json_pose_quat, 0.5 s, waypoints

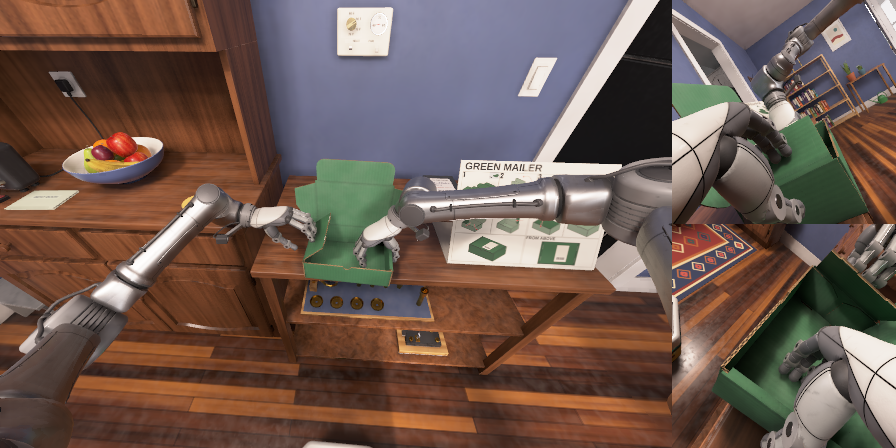R 616 -85 827, 0 -19 -98, 0 98 -19, 70, tips 12 8 134, 25 94 135, 7 94 135, -12 94 131. L 617 136 888, -4 -62 -78, -8 78 -62, 51, tips 13 -16 134, 25 -83 135, 7 -84 135, -11 -86 131. Base. Camera 162 8 1366, 75 5 -66, 7 -100 0
{"right": {"position": [0.616, -0.085, 0.827], "rotation": [0.001, 0.002, 0.995, -0.098], "gripper": 0.070, "thumb": [0.012, 0.008, 0.134], "index": [0.025, 0.094, 0.135], "middle": [0.007, 0.094, 0.135], "ring": [-0.012, 0.094, 0.131]}, "left": {"position": [0.617, 0.136, 0.888], "rotation": [0.031, 0.033, -0.944, 0.328], "gripper": 0.051, "thumb": [0.013, -0.016, 0.134], "index": [0.025, -0.083, 0.135], "middle": [0.007, -0.084, 0.135], "ring": [-0.011, -0.086, 0.131]}, "base": [0.000, 0.000, 0.000]}

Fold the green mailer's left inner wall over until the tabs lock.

{"right": {"position": [0.613, -0.091, 0.811], "rotation": [0.000, -0.006, 0.992, -0.122], "index": [0.026, 0.097, 0.136], "middle": [0.006, 0.095, 0.136]}, "left": {"position": [0.624, 0.113, 0.872], "rotation": [0.046, -0.041, -0.951, 0.304], "gripper": 0.056, "thumb": [0.013, -0.015, 0.134], "index": [0.025, -0.086, 0.136], "middle": [0.007, -0.088, 0.135], "ring": [-0.012, -0.086, 0.131]}, "base": [0.000, 0.000, 0.001]}
